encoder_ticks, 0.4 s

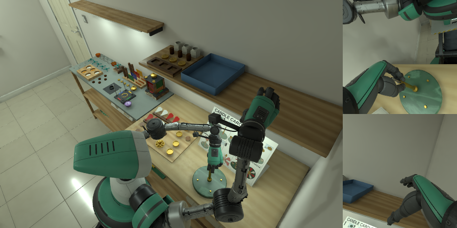R joints 128 39 -19 73 62 -96 25, 465 -303 677, 63 44 -64, 73 -5 68, 96, tips 15 -12 123, 21 106 124, 4 106 125, -13 107 122, -28 104 102. L joints 108 -10 -83 50 128 -92 -74, 440 -177 162, -3 2 -100, 74 67 -1, 4, tips 16 -37 124, 24 -54 125, 7 -58 125, -10 -43 56, -22 -42 51. Torso joints 192. Base. Camera -23 -514 1133, 43 58 -70, 75 -66 -9
3502,2492,1831,2880,2756,953,2327,96,15,-12,123,21,106,124,4,106,125,-13,107,122,-28,104,102,3274,1938,1108,2612,3505,1005,1205,4,16,-37,124,24,-54,125,7,-58,125,-10,-43,56,-22,-42,51,192,0,0,2048

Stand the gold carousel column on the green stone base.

3500,2492,1831,2881,2757,953,2327,96,15,-12,123,21,106,124,4,106,125,-13,107,122,-28,104,102,3301,2089,1061,2873,3442,1267,1582,9,15,-34,125,24,-56,125,7,-61,126,-10,-43,56,-22,-41,51,193,0,0,2048
